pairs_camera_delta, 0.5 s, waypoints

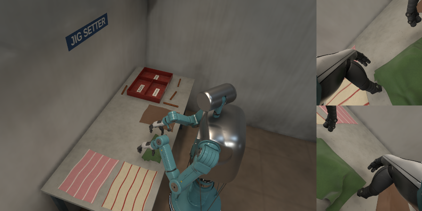R -12 212 1613, -7 75 66, -95 -25 18, 72, tips 15 3 124, 21 90 125, 4 91 125. L -81 334 1467, -6 75 66, 95 25 -19, 77, tips 15 -1 124, 21 -93 126, 4 -93 126. Base. Camera 1292, 6 -75 -66

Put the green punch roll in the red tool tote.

R: position x=-4 y=+43 z=+29 rotation rx=+0.3 ry=+0.3 rz=-0.3 grip=+1 thumb thumb_x=+0 thumb_y=-1 thumb_z=+0 index index_x=+0 index_y=+0 index_z=+0 middle middle_x=+0 middle_y=+0 middle_z=+0 | L: position x=+0 y=+36 z=+38 grip=+1 thumb thumb_x=+0 thumb_y=-1 thumb_z=+0 index index_x=+0 index_y=+0 index_z=+0 middle middle_x=+0 middle_y=+0 middle_z=+0 | base forward=+0 left=+0 turn_left=+0.0
